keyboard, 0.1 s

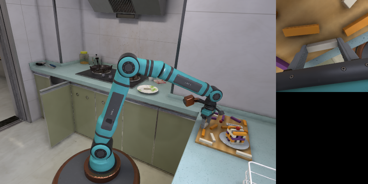R 485 619 957, 0 100 0, -73 0 -69, 71. Base. Camera 1030, 2 39 92, 100 -6 0

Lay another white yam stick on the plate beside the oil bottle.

> d1 r1 x3
